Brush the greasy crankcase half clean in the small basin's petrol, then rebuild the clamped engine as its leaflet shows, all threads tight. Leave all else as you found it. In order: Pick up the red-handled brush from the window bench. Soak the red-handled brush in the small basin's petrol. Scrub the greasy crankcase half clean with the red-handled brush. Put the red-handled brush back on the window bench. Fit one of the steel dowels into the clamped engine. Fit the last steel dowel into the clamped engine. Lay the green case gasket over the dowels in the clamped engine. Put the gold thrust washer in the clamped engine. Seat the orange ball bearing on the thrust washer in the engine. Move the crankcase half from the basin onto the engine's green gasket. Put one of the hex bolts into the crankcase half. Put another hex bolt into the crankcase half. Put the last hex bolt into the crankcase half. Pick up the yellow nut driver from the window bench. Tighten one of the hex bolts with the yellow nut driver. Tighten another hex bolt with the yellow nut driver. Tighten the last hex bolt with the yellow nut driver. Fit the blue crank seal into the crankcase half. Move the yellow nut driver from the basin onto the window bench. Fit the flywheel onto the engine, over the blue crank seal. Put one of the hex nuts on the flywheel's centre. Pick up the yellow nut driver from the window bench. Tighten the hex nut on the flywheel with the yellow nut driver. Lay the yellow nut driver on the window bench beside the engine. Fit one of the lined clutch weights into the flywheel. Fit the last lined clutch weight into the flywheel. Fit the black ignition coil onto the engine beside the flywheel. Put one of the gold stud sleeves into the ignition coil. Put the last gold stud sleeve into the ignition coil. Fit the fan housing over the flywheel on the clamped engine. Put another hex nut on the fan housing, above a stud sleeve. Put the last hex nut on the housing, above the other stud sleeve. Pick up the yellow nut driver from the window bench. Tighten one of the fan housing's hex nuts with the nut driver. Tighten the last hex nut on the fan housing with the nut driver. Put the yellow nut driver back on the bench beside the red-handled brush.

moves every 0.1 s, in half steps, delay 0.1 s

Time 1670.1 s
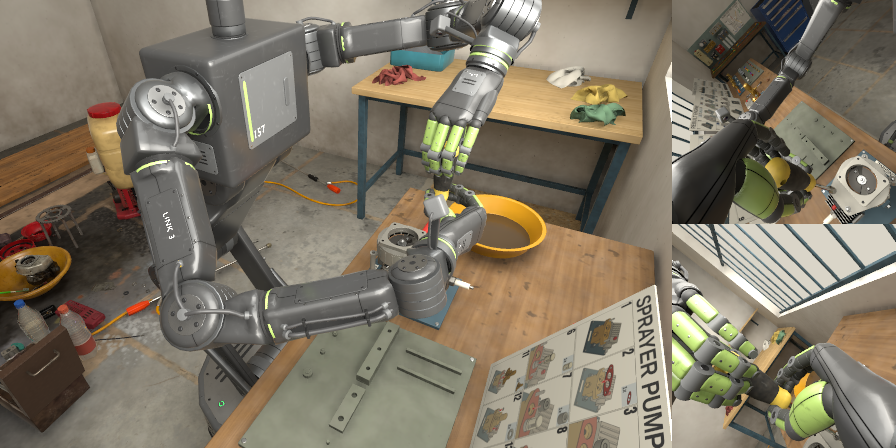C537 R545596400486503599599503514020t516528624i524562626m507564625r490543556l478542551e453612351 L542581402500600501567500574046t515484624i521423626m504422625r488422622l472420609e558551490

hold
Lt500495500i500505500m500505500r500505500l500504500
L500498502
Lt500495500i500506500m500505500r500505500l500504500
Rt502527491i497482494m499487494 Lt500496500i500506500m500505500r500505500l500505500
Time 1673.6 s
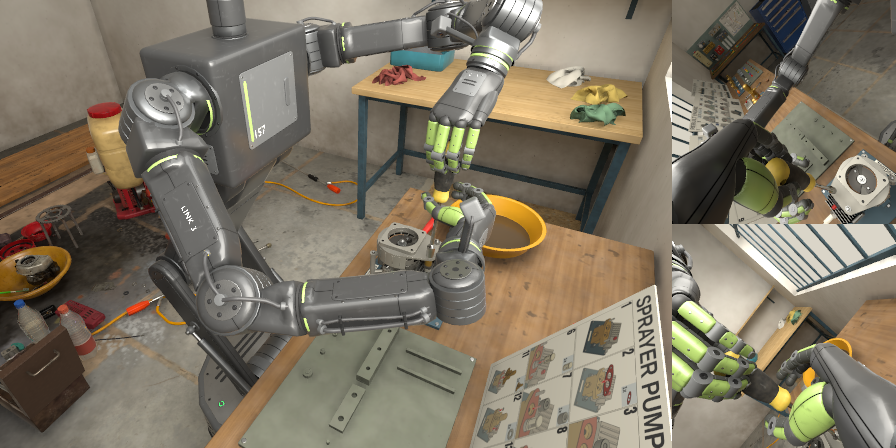C537 R545596401464504593593504536044t515517624i524577626m507576625r490540566l478540559e464608354 L543581402499600500568500574023t516473624i520435626m503435625r488442622l473440609e558552490

R496498502500498498500
R498498502
hold
hold
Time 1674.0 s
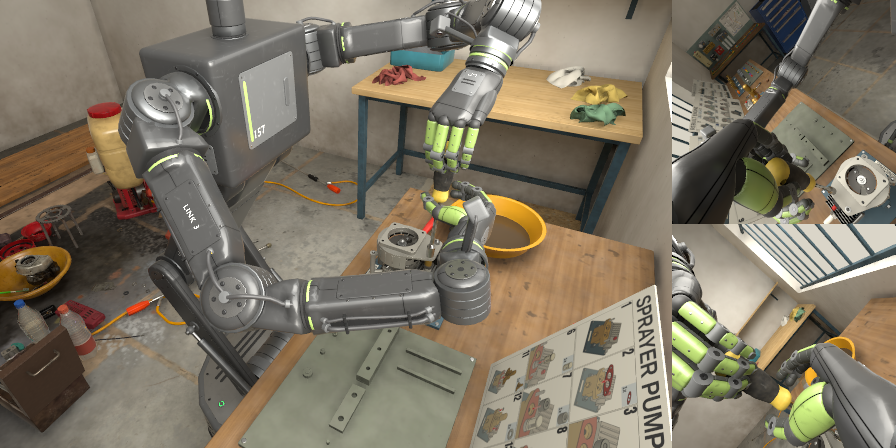C537 R545596400462504593593503538044t515517624i524577626m507576625r490540566l479539560e466608355 L542581402500600500568500574023t516473624i520435626m503435625r488442622l473440609e558552490

hold
Rt500505500i500494500m499495500
R498496502
Ri500494500m500496500
Rt500504500i500494500m500496500 Lt501474491i500518494
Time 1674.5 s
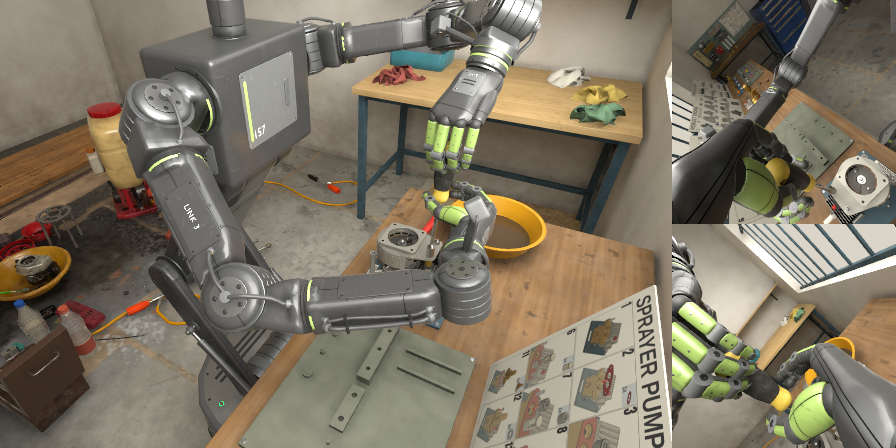C537 R545596400462504593593503537036t515521624i524572626m506572625r490540566l479539560e466608355 L543581402500600500568500574023t516473624i520435626m503435625r488442622l473440609e558552490

Rt500504500i500494500m500496500
Rt500504500i500494500m500496500
Rt500504500i500494500m500496500
Rt500504500i500498499m500496500
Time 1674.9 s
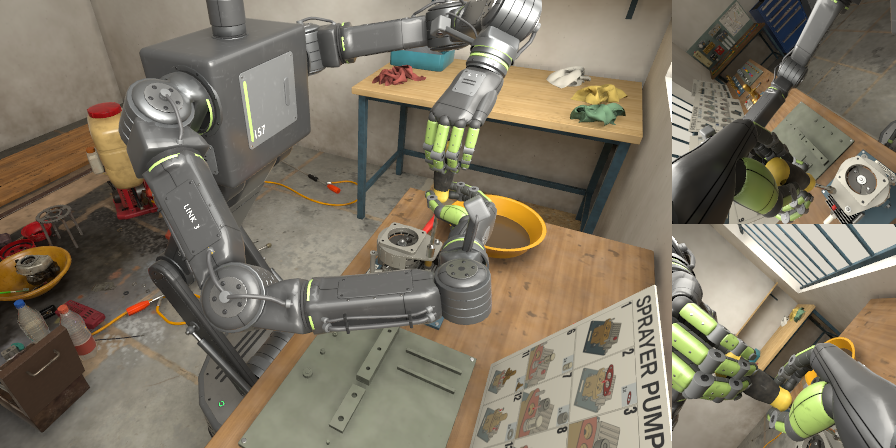C537 R545595400463504593593503537026t515525624i524565626m506568625r490540566l479539560e466607355 L543581402499600500568500574023t515473624i522436626m504435625r488442622l473440609e558552490

R498498502500504500500t500499500i500499499m500495500 L498498504500502500500t502469488i498520492m501510496
R496498502500516500500t500507498i499494498m500498499 L500498504500514500500t503462483i498525490m501512495
R492498501500528500500t502523493i498486496m500492496r500500497l500501498 L500498502500528500500t503461482m501513495
R490500501500538500500t504537485i497480493m499485492l500500497 L498498502500538500500t503459481i499528489m501515494r500502500l500502500
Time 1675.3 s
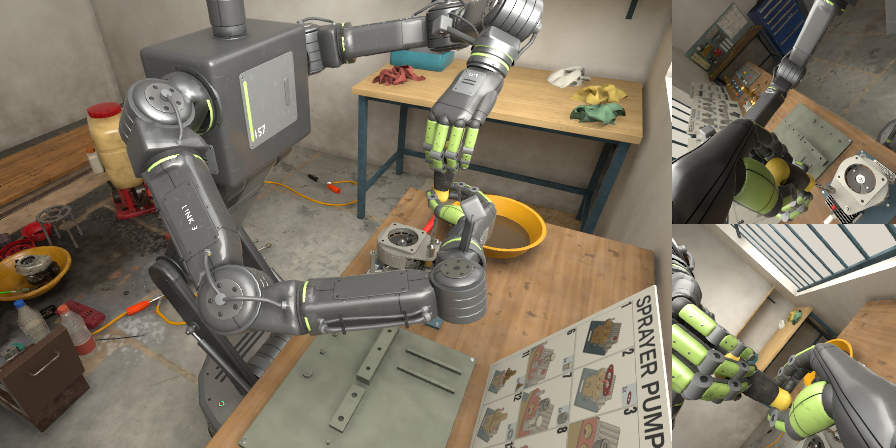C537 R545595400468504595595503532024t515526624i524564625m506565626r490540566l479539560e463609354 L543581402499600500571500571022t515473624i520436626m504435625r488442622l473440609e558552489

R490500501500542500500t505541481i496477491m499481491r500500497l501500497 L498498502500544498500i500528489e488504461
R492500501500540502500i496476491r500500497l501501498 L498498502500542500500
R496500504500534502500i496475490r500500497l501501498e444502482 L498498502500534500500i494523490
R499500506500522500500t505537482m499479489r500500497l500500498 L498498502500522500500
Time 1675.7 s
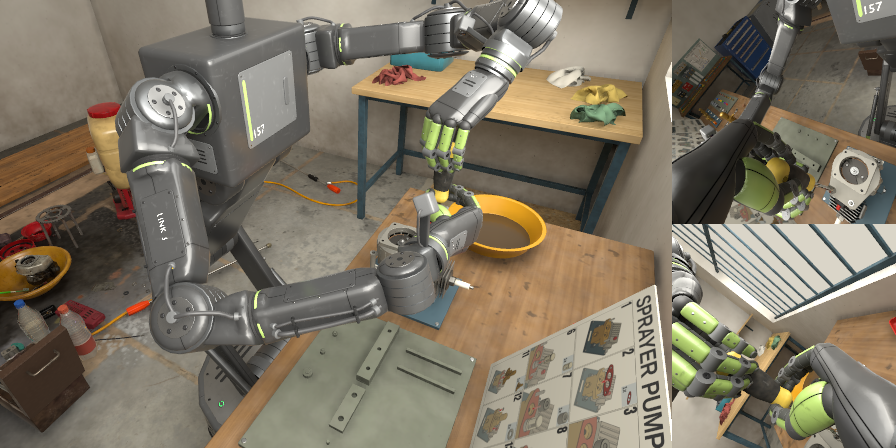C537 R544595400496504600600504504019t515530623i524564626m506565626r490540562l479540556e448613350 L543581402500600501588500547019t520471624i524438626m503437625r488444622l473442609e556553481

Rt505536483i498473488r500500497l500500498
Lt496461481i497525489
Rm499478488r500501497l500501498
hold
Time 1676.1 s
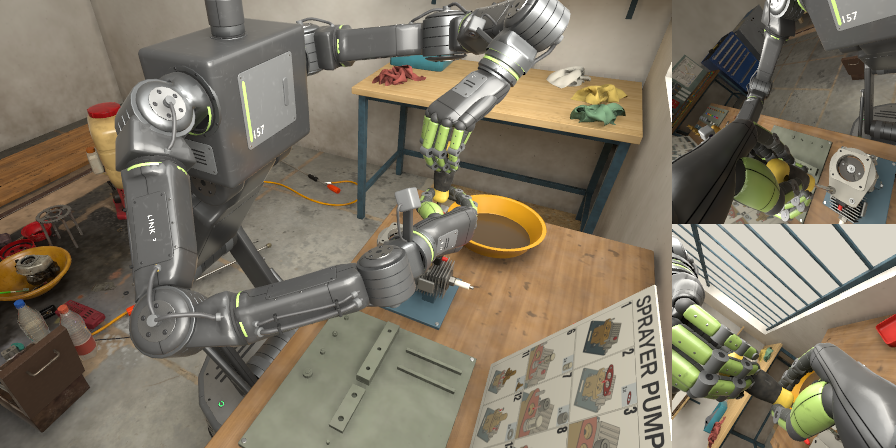C537 R544595400504503600600503496020t513530623i517564626m506566626r490540559l479540554e444612349 L543581402500600501592500538018t521471624i524438626m503437625r488444622l473442609e555554479

Lt495461481i493520491m502514494
Rr499501499l500501499
hold
hold
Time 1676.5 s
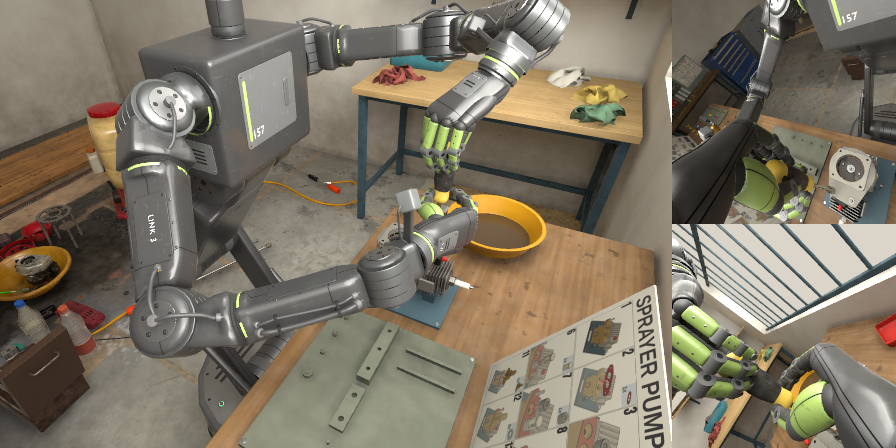C537 R544595399504503600600503496020t514531623i518564626m508566626r490541557l478541552e444612349 L543581402500600501592500538018t518470624i520440625m502436626r488444622l473442609e555554479

Rt506536484m497477488r500502499 Lt498462481i500522490m503517492
hold
R499504510498504500500 Lr501506498
R499506510498508502500 L498498500498506500500
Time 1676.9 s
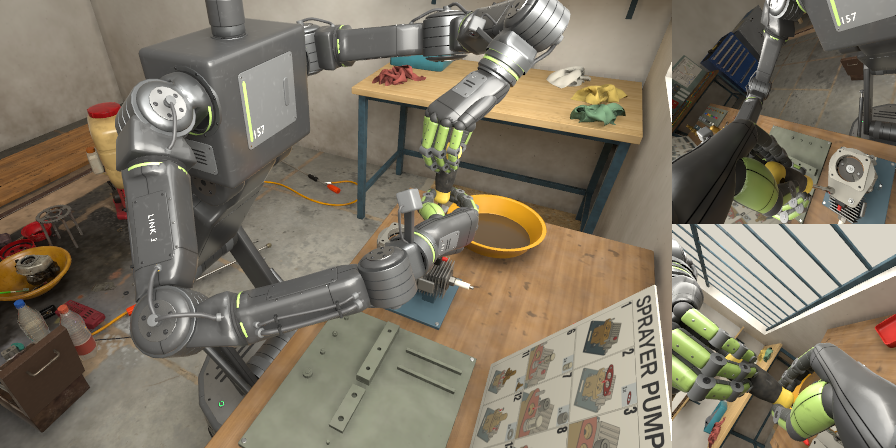C537 R544594399505503600600503495019t513531623i517565626m504566626r490543556l478542551e444612349 L543581403499600501592500538018t516471624i518440625m503435626r488444622l473442609e555554479

R497506510498514502500t507535484i503472488m502478488 L498498500498512500500
R497506510500520502500 L500498498498516500500t499460481i502521491m502517493r500502499
R497504510500522502500 L500498498498520500500
R499500510500522500500t504535485i499474489m497476486 L498498500500520500500
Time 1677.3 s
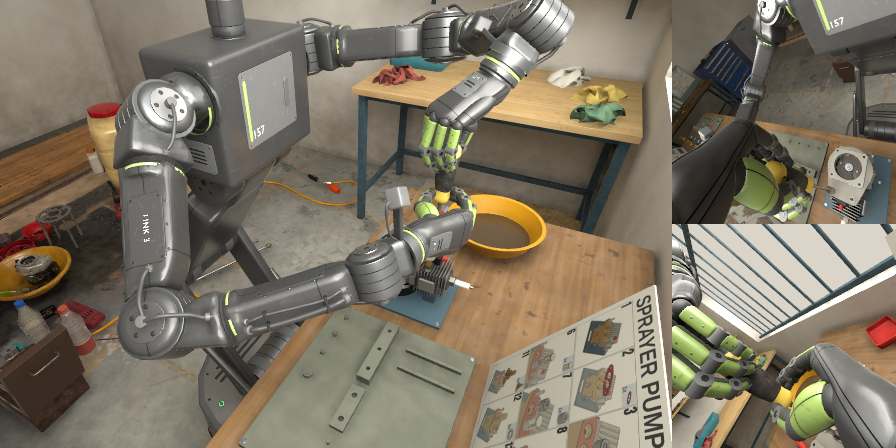C537 R544595399514503599599504486019t515531622i522565626m509566626r490543556l478542551e440612348 L543581403499600500596500529017t518471624i523441625m503436626r488446621l473442609e554554477

R499500510498520500500 L498498500500516500500t494462481i496519492m502518492e488490479
Rt503535485i495476490m495475486
R503492512500506498500i491478491m495477487 L498498502
Rt501537484m495479489
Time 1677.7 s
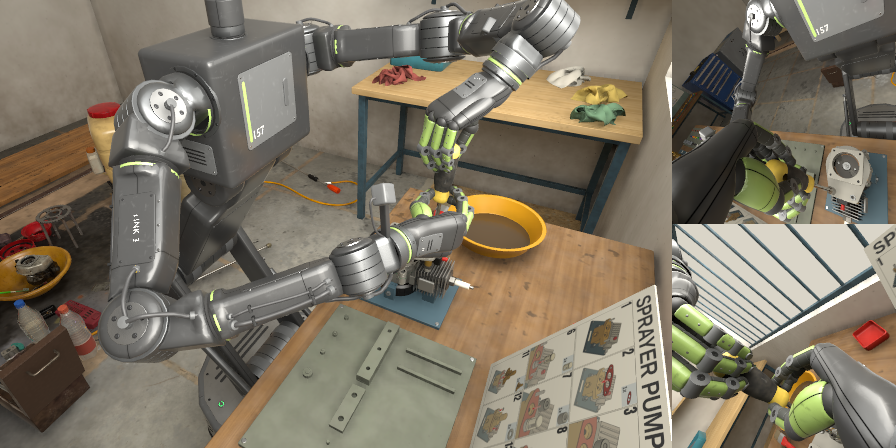C537 R544596399523504597597505476019t517530623i525563626m510563624r490543556l478542551e435610346 L543581402499600501598501521016t520470624i524441625m503436626r488447621l473442609e553553474

Rt504537484i496477490
R501500512500500500500t504534485m499482490 Lt491464483i496518492
R503502512500490500500t504531488i498479492m503485493 L496498498500492498500t490467485i496516493m503517493
R505502513500480500500t504529489i498480492m502486493 L496498498500482498500t489470486i497516493m503515493
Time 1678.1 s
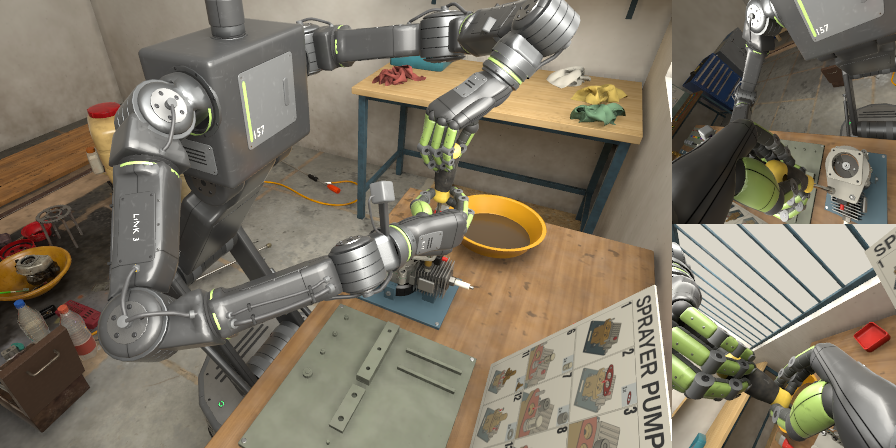C537 R544595399523504597597504477018t515530623i523563626m504563624r490543556l478542551e435610346 L543581403499600501598501522017t519470624i522441625m502436626r488447620l473442609e553553474

R507500513500472500500t503528490i497481493 L498498500498474500500t489471487i499515494m503514494
R507498513500468500500t502527490i497483493 L498498502498470500500t489472488i499514494m502513494
R505498515500470500500i497483494m500488495 L498498502500472500500i499512495
R501498512498474498500t502528491i497485495m500489496 L498498500500476500500t491473489m501516493r500503499
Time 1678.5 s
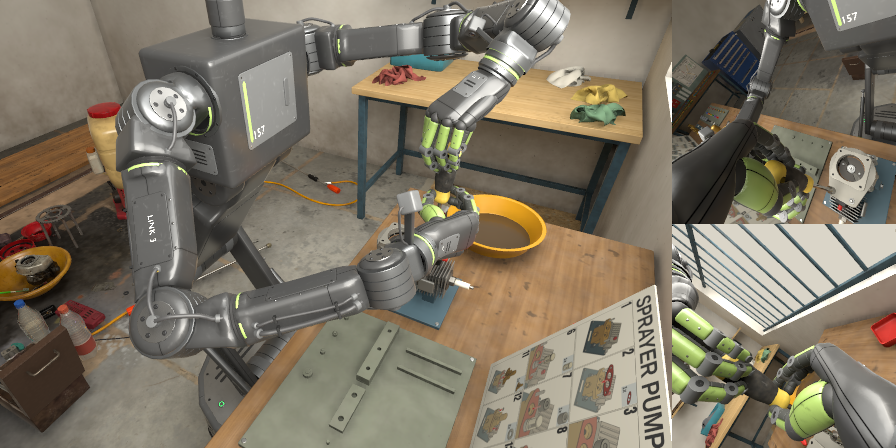C537 R545595398506504600600504494019t516528624i525562626m505562623r490543556l478542551e443612349 L543581403499600501592500539018t516471624i522442625m504434626r488445621l473442609e555553479

R497496512498482498500t501528490i497486495m500490496 L496498500498484498500t492474490i498510497m501516494r501504498
L498498500t493474490r501505498
Rm500490496
Rt501527490 L500498500500500500500
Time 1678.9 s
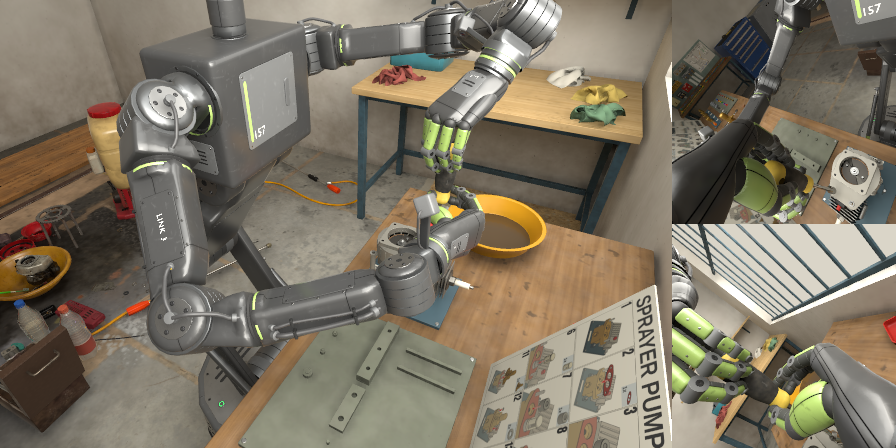C537 R545596398495504600600504505019t516528624i525562626m505562623r490543556l478542551e449612350 L542581402500600500587500549018t514472624i522443625m504434626r488444621l473442609e557553483

hold
hold
R495498510
R495498508
Lt495474490i498509496
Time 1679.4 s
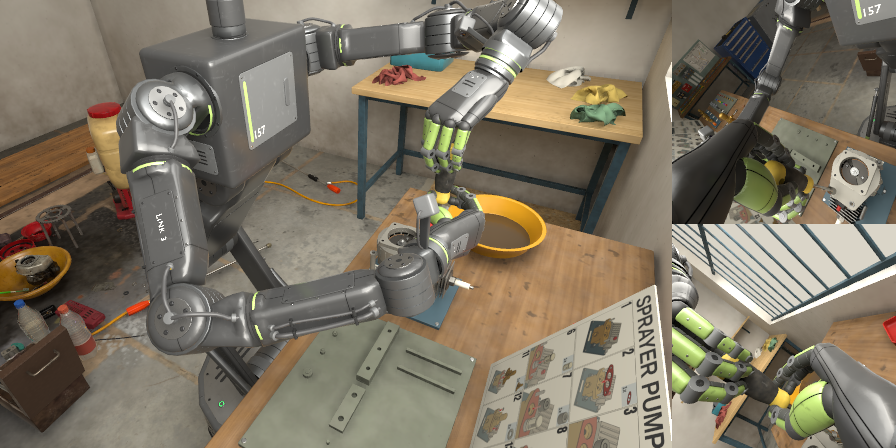C537 R545596398495504600600504505019t516528624i525562626m505562623r490543556l478542551e449612350 L542581402500600501587500549018t514472624i522443625m504434626r488444621l473442609e556553482

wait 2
Lt497487496i499505498m501508497r500503499
L502498504500496500500t500501500i500501500m500501500r500501500
Rt501526491i497485495m500491497 L502498504500480500500t500502500i500498500m500498500r500498500l500498500
L502498502500464498500t499504500i500496500m500496500r500495500l500495500e507488531
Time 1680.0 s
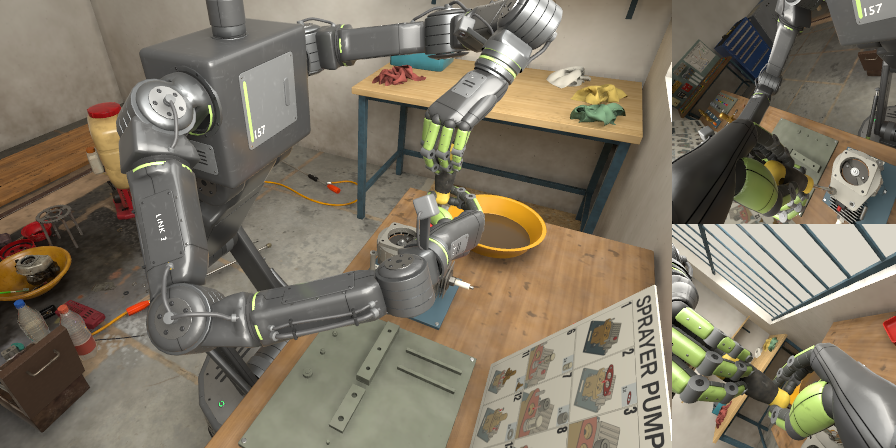C537 R545596398494504600600504505019t516528624i525563626m505562623r490543556l478542551e449612350 L542581402499600501587500550020t514472624i522442625m504433626r487444622l473442609e556553482

L502498502500456498500t499509500i500486500m501491499r499483500l499486500
Ri497483494m500489496 L502496502500456500500t500512500i500479500m501487499r500481500l500485501
L502496502498472500500t501508500i499480499m500493499r501488500l500488500
Lt501503500i499492499m500499499r501493500l501491499
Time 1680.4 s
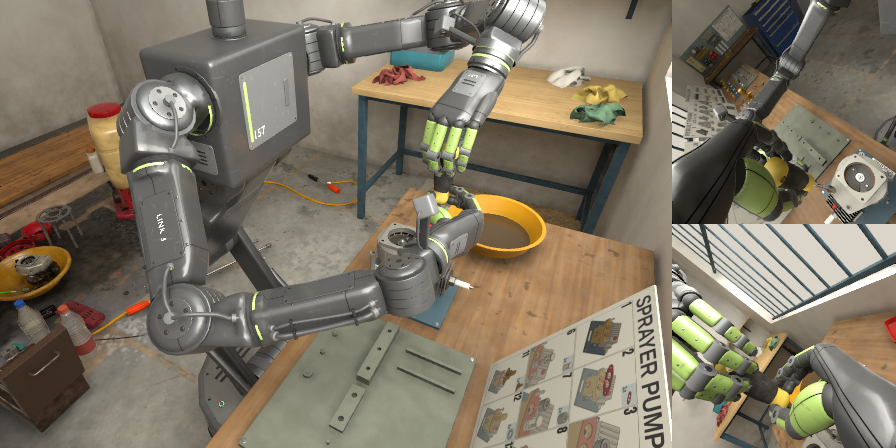C537 R544596399494504600600504506019t515529624i525563626m506563624r490543556l478542551e449612350 L543581402500600501569499573041t514481624i522427625m504423626r487429622l472429610e558551490

L498500502500498500500i499502500m500502500
Lr500498500
hold
hold
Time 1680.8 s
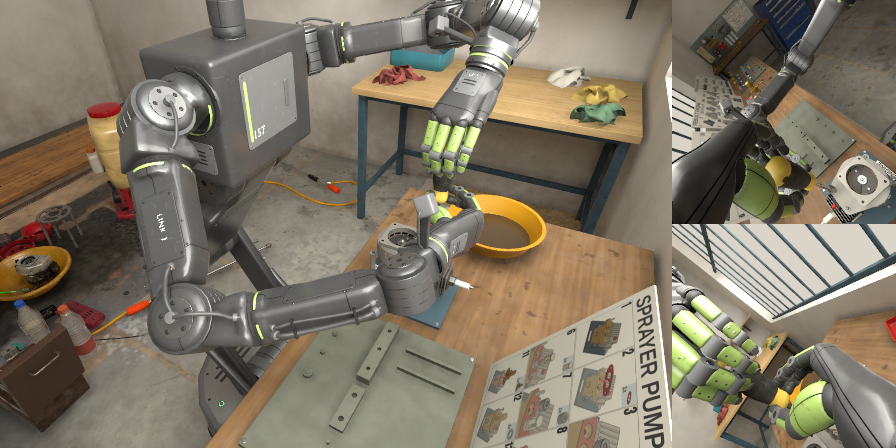C537 R544596399493504600600504507019t515529624i525563626m506563624r490543556l478542551e449612350 L543581402500600501565500576047t515484624i521421625m504422625r488422622l473420609e558551491

hold
Lt500495500i500504500m500505500r500505500l500506500
hold
Li500504500m500505500r500505500l500505500
Lt500496500i500504500m500505500r500506500l500505500
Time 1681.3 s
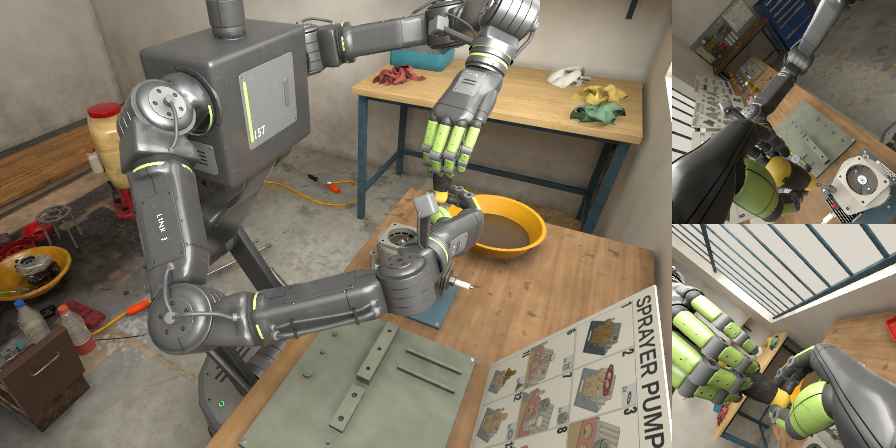C537 R544596399493504600600504507019t515529624i525563626m506563624r490543556l478542551e449612350 L543581402500600501565500576040t515481624i521425625m504426625r488426622l473425609e558551491

Li500504500m500505500r500506500l500505500
Lt500497500i500504500m500505500r500506500l500505500
Lt500496500i500504500m500505500r500506500l500505500
Lt500496500i500504500m500505500r500506500l500505500
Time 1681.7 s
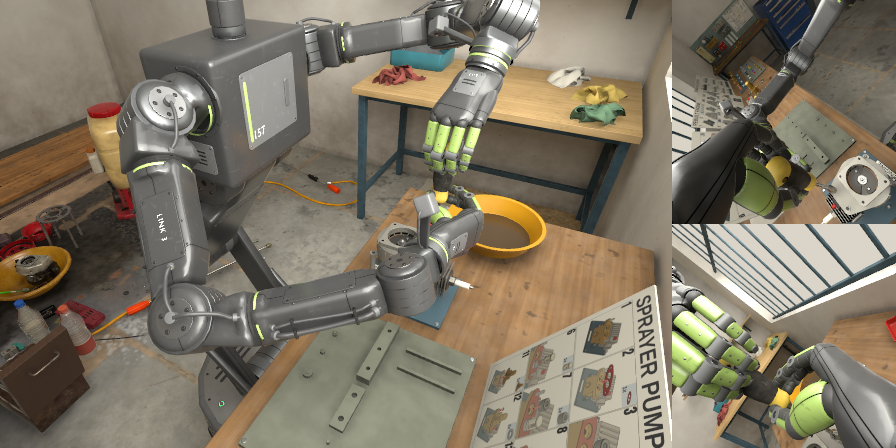C537 R544596399493504600600504507019t515529624i525563626m506563624r490543556l478542551e449612350 L543581402500600501565500576031t515477624i521430625m504432625r488433622l473431609e558551491

Lt500496500i500501500m500500499r500506500l500505500
Lt500496499i500501500m500502499r500502500l500502500
Lt501486496i500507498m500505498l500501500
Lt502476492i500513496m500508497
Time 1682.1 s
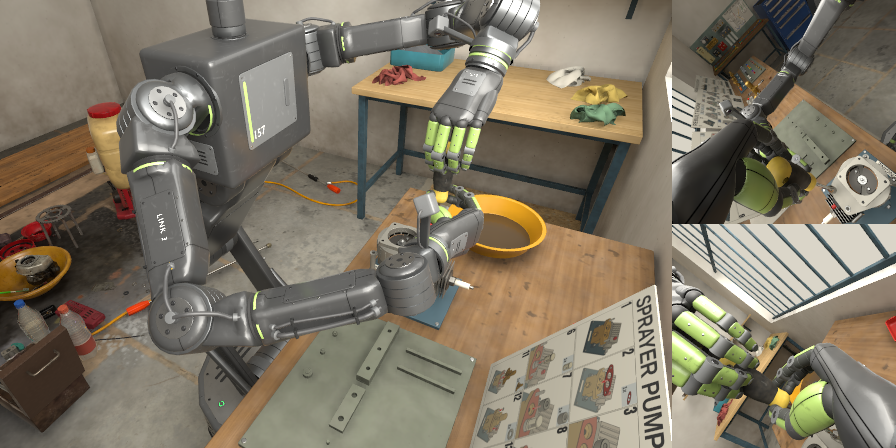C537 R544596399493504600600504507019t515529624i525563626m506563624r490543556l478542551e449612350 L543581402500600501565500576025t515473624i521432625m504434625r488439622l473436609e558551491

Lt502474491i499514496m500509497
Lt502478493i499513497
Lt501484496i499510498m500508498
Rt502526491i496483493m500491496
Lt501483495
Rt502520494i497487495m500493497
Rt501507498i500496499m500498499
Rt500499500i501501500m500501500
Rt500497500i501503500m500503500
Rt500496500i500505500m500505500
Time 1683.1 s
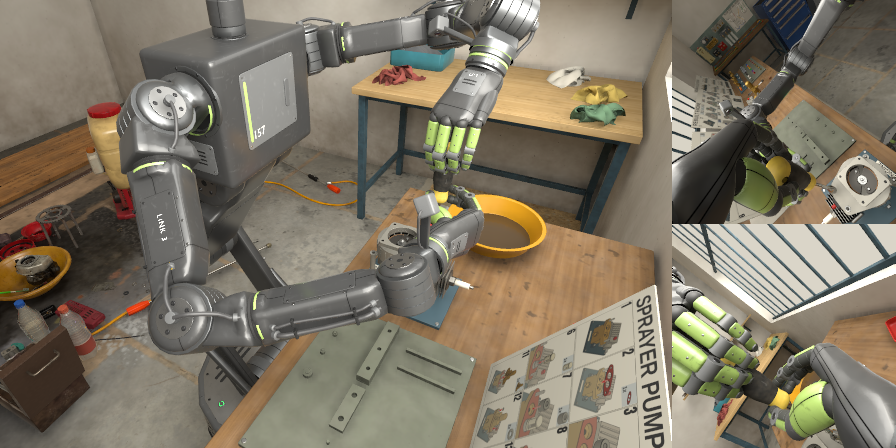C537 R544596399493504600600504507023t515527624i525564626m506564624r490543556l478542551e449612350 L543581402500600501565500576023t515472624i521433625m503435626r488439622l472437609e558551491

Rt500488500i500515499m500514500r500498504l501498502
Rt500491500i499512500m500510501r500499503l500499503
R498498502t500495500i499506500r500498506l500498506
Ri499500500r500500504
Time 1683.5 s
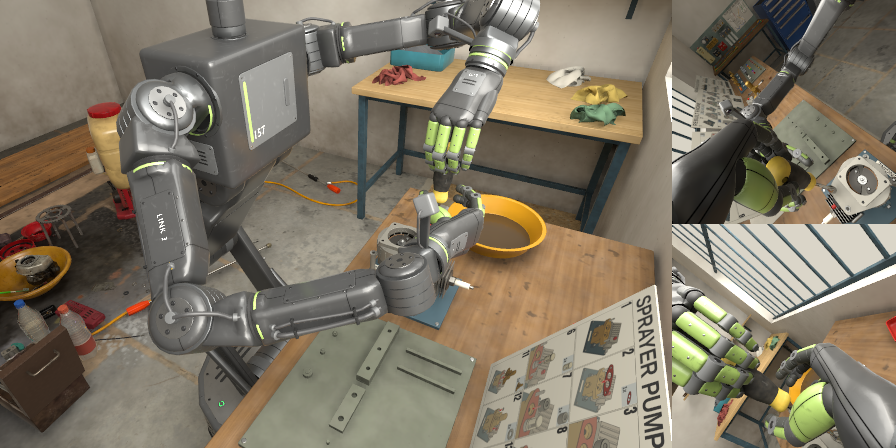C537 R544596399493504600600504507045t515517624i525577626m506576625r490542559l478540554e449612350 L543581402500600500565500576023t515472624i521433625m503435626r488439622l472437609e558551491

Rr500500504l500500503
R500498504500498500500r500500502l501500502
R502496504500488500500r500500502
R502496504500476500500
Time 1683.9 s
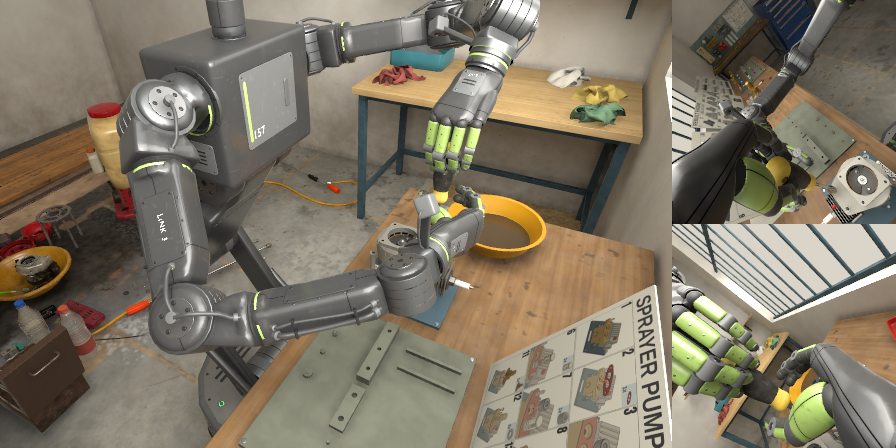C537 R544596399491504600600504508045t515517624i524577626m506576625r490541564l479539558e449612350 L543581402500600501565500576023t515472624i521433625m503435626r488439622l472437609e558551491

R504496504500472500500r500500501l500500501
R503496506500472500500r500499501
R501494508500474500500
R501494506500476498500
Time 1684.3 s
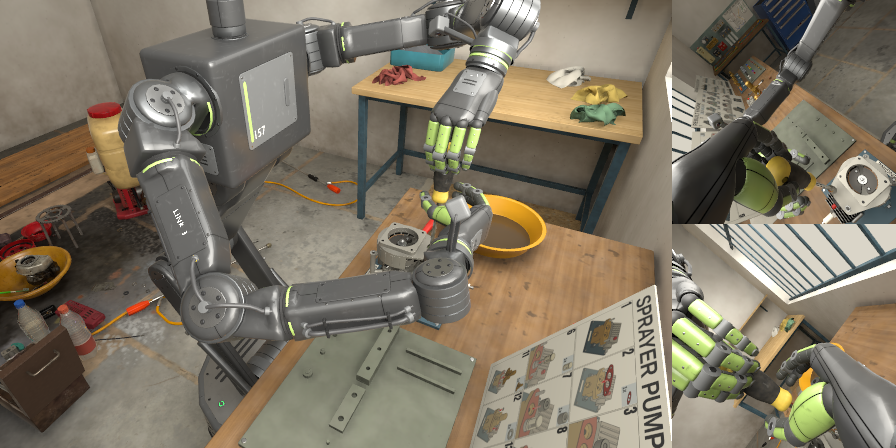C537 R545595400471504596596504529045t515517624i524577626m506576625r490541565l479539560e459610353 L543581402500600501565500576023t515472624i521433625m503435626r488439622l472437609e558551491

R500496504500486498500
hold
hold
R498498502498500500500
hold
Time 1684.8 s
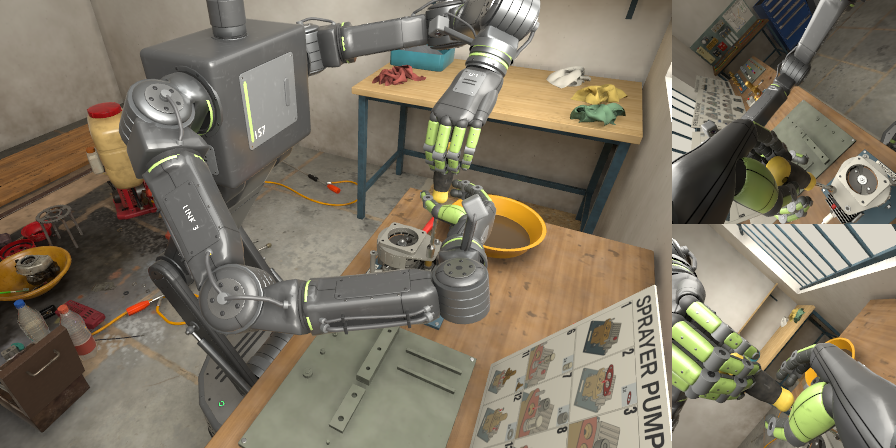C537 R545595400463504593593503537045t515517624i524577626m506576625r490540566l478539560e465608355 L543581402500600500565500576024t515472624i521433625m503435626r488439622l472437609e558551491

hold
L500498504500508500500
L500498504500518500500
L498498502500520500500
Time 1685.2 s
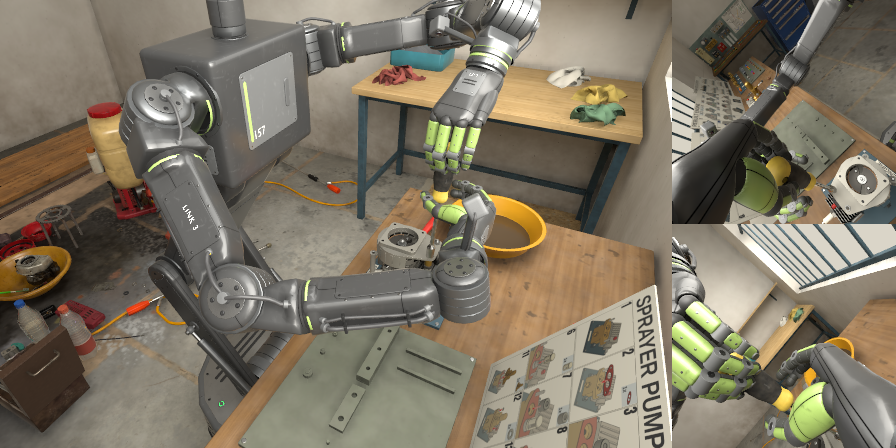C537 R545595400463505593593503537045t515517624i524577626m506576625r490540566l478539560e465608355 L543581402500600500567500574024t515472624i521433625m503435626r488439622l472437609e558551490

L498498502500518500500
L498498502500512500500
hold
Lt500483495i499511497m501508497
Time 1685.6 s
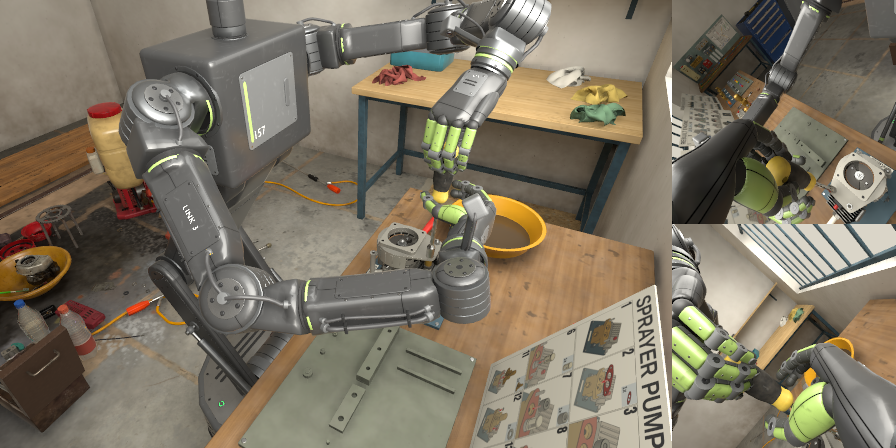C537 R545595400463505593593503537045t515517624i524577626m506576625r490540566l478539560e465608355 L543581402500600500576500565023t515472624i521433625m503435626r488439622l472437609e558552487

hold
Rt500505500i500494500m500495500
hold
Rt500505500i500494500m500495500
Rt500504500i500494500m500495500
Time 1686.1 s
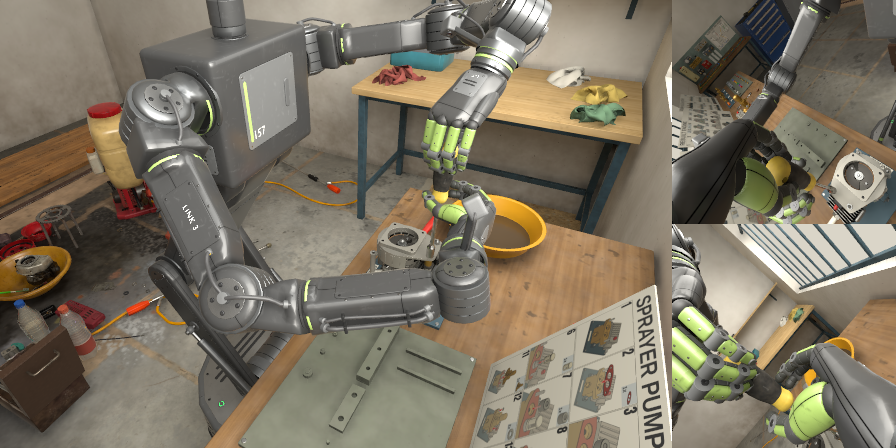C537 R545595400463505593593503537036t515521624i524571626m506572625r490540566l478539560e465608355 L543581402499600501576500565024t515472624i521433625m504435626r488439622l472437609e558552487

Rt500504500i500494500m500495500
Rt500504500i500494500m500495500
Rt500504500i500499500m501500500
Rt500504500
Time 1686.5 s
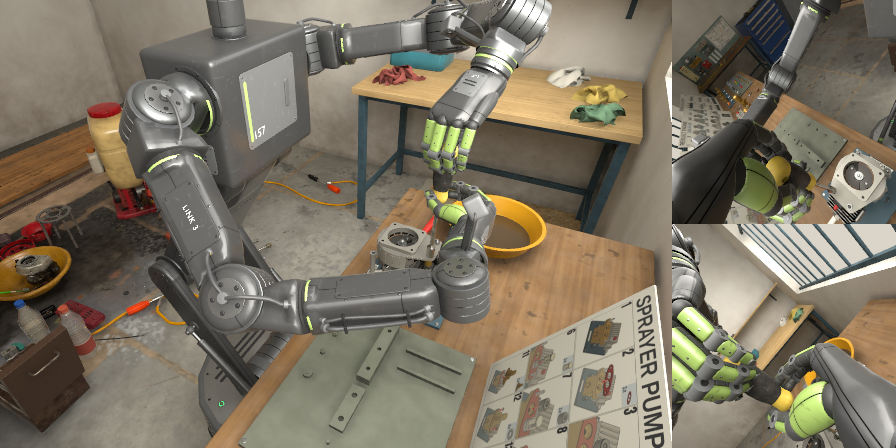C537 R545595400463505593593503537026t515525624i524566626m506567626r490540566l478539560e465608355 L543581402499600501576500565024t515472624i521433625m504435626r488439622l472437609e558552487

Rt500504500
Rt499500500i499497500m500499500
Rt501515496i498489497m499491497r500500499l500500499
Rt503530488i497481494m499484494r500500497l501500497
Rt505540480i497477490m499480490
Rm499481491r500500497l501501497
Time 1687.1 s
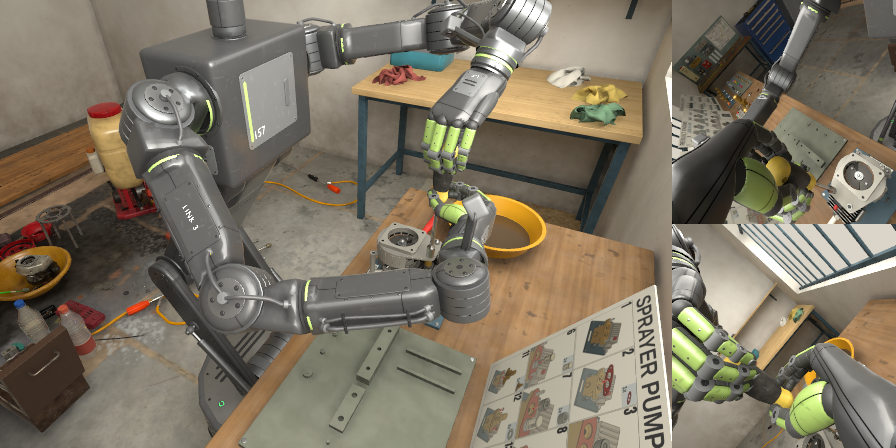C537 R545595400463505593593503537020t515530624i523565626m507566625r490540564l479539558e465608355 L543581402499600501576500565024t515472624i521433625m504435626r488439622l472437609e558552487

Ri497476491m498480491r500500497
Rt505538481l500500498
Rr500500497l500500498
R498498504500502500500 L500498502500502500500t500480494i500513496m501509497
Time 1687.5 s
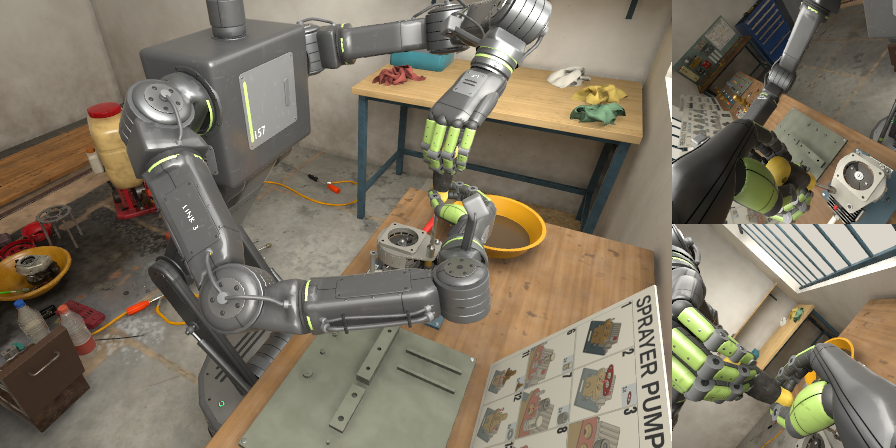C537 R545595400463505593593503537019t515531624i524564626m506566625r490540560l479540555e466608355 L543581402499600501576500565024t515472624i521433625m504435626r488439622l472437609e558552487

R496498502500512500500i497476490r500501497l500501498 L500498502500512500500t501474491i500516495m501510496
R492498501500522500500 L498498502500522500500t501471489i499517494m501511496
R490498501500530500500e442512480 L498498502500530500500t502468486i499519493m501512495
R490496501500536500500r499501499l500501498 L498498502498534498500t501464484i499522492m501513495
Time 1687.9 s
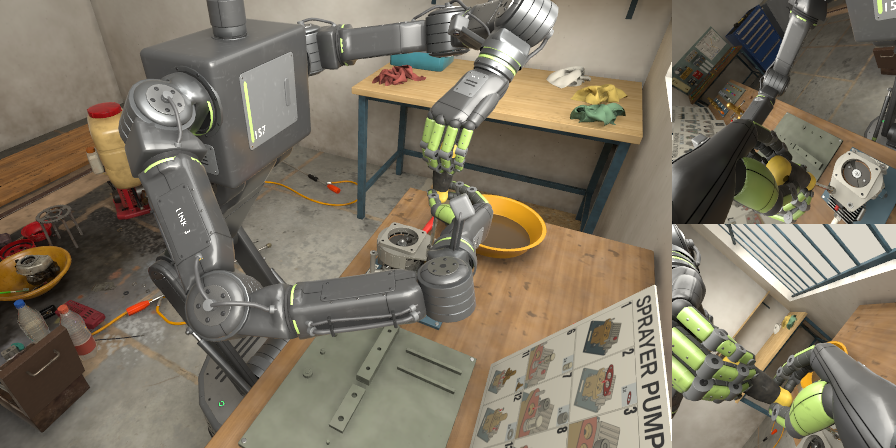C537 R544595400473505596596503527019t516531624i526564626m506565625r490541557l478541552e461609353 L543581402499600501583500556023t516471624i521433625m504435626r488439622l472437609e557553485

R492496501500534500500 L500498502498534498500t500463483i499523491m501514494
R496496504500530500500 L500498504500530500500t498464483i499524491
R500496504500520498500t504536482i493474489m500478489r500502499
L498498504500506500500t495464483
